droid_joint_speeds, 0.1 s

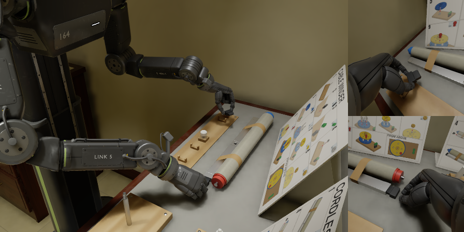R joints 24 25 -61 83 9 -31 80, 495 -23 12, 3 53 -85, 100 -6 0, 0, tips 13 31 104, 13 48 106, 5 37 62, -8 34 55, -18 33 50. L joints -15 9 5 111 164 61 -112, 433 319 63, 32 -15 -94, -54 -84 -4, 11, tips 13 -24 105, 13 -56 105, 6 -38 53, -9 -35 47, -18 -35 43. Torso joints 832. Base. Camera 792 -622 639, -45 73 -51, 86 50 -4

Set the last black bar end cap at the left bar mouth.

[0.00, 0.00, 0.00, 0.00, 0.00, 0.00, 0.00, 1.00, 0.000, 0.000, 0.000, 0.000, 0.000, 0.000, 0.000, 0.000, 0.000, 0.000, 0.000, 0.000, 0.000, 0.000, 0.000, 0.02, 0.00, -0.01, -0.03, -0.12, -0.09, 0.03, 1.00, 0.000, 0.000, 0.000, 0.000, 0.000, 0.000, 0.000, 0.000, 0.000, 0.000, 0.000, 0.000, 0.000, 0.000, 0.000, 0.000, 0.000, 0.000, 0.00]
